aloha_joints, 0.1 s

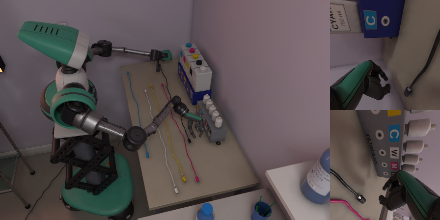R joints 67 29 -71 78 7 -93 31, 620 -267 59, -5 -75 -66, 100 -7 0, 8, tips 16 30 123, 16 61 124, 6 44 74, -10 40 65, -21 39 59. L joints 63 54 -66 76 14 -61 17, 632 502 55, 4 77 -64, -100 6 1, 2, tips 16 -34 122, 17 -59 123, 6 -43 73, -10 -40 65, -21 -39 59. Torso joints 278. Base. Camera 237 -1101 1138, 17 69 -70, 97 -24 -1
[1.096, 0.950, -1.158, 1.318, 0.253, -1.067, 0.302, 0.03, 0.016, -0.034, 0.122, 0.017, -0.059, 0.123, 0.006, -0.043, 0.073, -0.010, -0.040, 0.065, -0.021, -0.039, 0.059, 1.161, 0.507, -1.235, 1.368, 0.122, -1.625, 0.540, 0.08, 0.016, 0.030, 0.123, 0.016, 0.061, 0.124, 0.006, 0.044, 0.074, -0.010, 0.040, 0.065, -0.021, 0.039, 0.059, 0.278, 0.000, 0.000, 0.000]

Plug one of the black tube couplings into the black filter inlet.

[1.096, 0.951, -1.157, 1.319, 0.253, -1.065, 0.302, 0.05, 0.015, -0.026, 0.124, 0.015, -0.069, 0.125, 0.006, -0.043, 0.075, -0.010, -0.040, 0.066, -0.021, -0.039, 0.060, 1.161, 0.506, -1.235, 1.366, 0.122, -1.624, 0.540, 0.16, 0.015, 0.025, 0.125, 0.014, 0.069, 0.126, 0.006, 0.044, 0.075, -0.010, 0.040, 0.066, -0.021, 0.039, 0.060, 0.278, 0.000, 0.000, 0.000]
